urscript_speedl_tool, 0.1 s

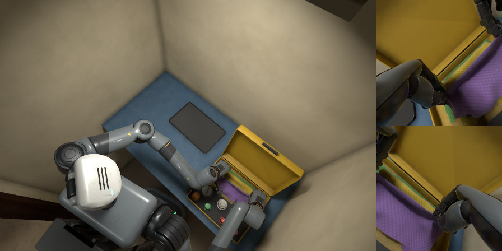R 322 1175 140, 1 100 2, 59 -3 81, 0, tips 17 41 122, 24 55 124, 6 56 122, -14 43 57. L 179 1184 270, 2 100 2, -77 3 -63, 0, tips 16 -35 124, 24 -49 124, 6 -47 124, -14 -43 56. Camera 1261, 0 91 42, 100 0 0

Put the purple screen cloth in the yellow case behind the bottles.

speedl(in_tool([0.000, 0.011, 0.012, 0.00, 0.00, 0.00]), a=5) # right
rq_move(255) # right
set_thumb([0.000, 0.000, 0.000]) # right
set_index([0.000, 0.000, 0.000]) # right
set_middle([0.000, 0.000, 0.000]) # right
set_ring([0.000, 0.000, 0.000]) # right
speedl(in_tool([-0.004, -0.001, 0.002, 0.08, 0.00, 0.00]), a=5) # left
rq_move(255) # left
set_thumb([0.009, -0.025, 0.001]) # left
set_index([-0.001, 0.011, -0.004]) # left
set_middle([0.000, 0.011, -0.001]) # left
set_ring([0.000, 0.000, 0.011]) # left
